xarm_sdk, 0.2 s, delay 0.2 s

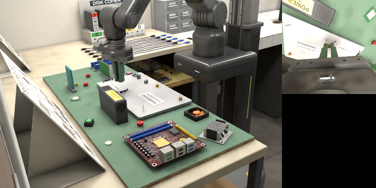R 549 65 99, -1 0 -100, 46 -89 0, 11. Base. Camera 966 997 483, -43 -80 -41, -87 50 -6
arm.set_servo_cartesian([549.4, 64.5, 98.6, 180.0, 0.3, 27.4])
arm.set_gripper_position(82)
base.move(0.0, 0.0, 0.0)

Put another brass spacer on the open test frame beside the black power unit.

arm.set_servo_cartesian([545.0, 76.0, 74.4, 180.3, 0.2, 27.4])
arm.set_gripper_position(0)
base.move(0.0, 0.1, 0.0)
